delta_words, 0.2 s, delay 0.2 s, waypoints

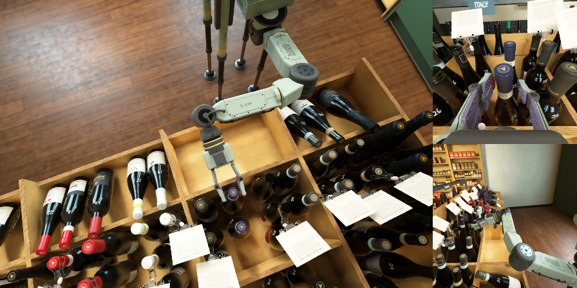R 49 780 18, 36 29 -89, -93 4 -36, 49. Camera 1908, 0 98 21, 100 0 0

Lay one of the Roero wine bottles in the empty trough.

R right 3 down 2 near 7 tipaway 0
